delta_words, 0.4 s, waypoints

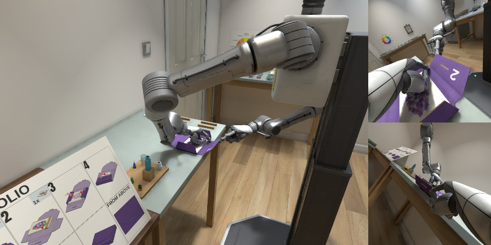R 233 616 1069, -59 79 -16, -76 -61 -21, 0, tips 27 86 102, 31 118 132, 5 43 70, -11 41 63. L 83 603 1020, 27 96 -1, -64 17 -75, 0, tips 27 -86 101, 31 -120 131, 5 -43 69, -10 -41 63. Base. Camera 1398, 0 41 91, 100 -1 0

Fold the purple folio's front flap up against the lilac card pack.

R left 20 up 19 away 9 tipaway 0t500499501i501503498m500500499r500500500 L down 3 tipleft 1t500500501i499503501m500499500r500500500 B500500500
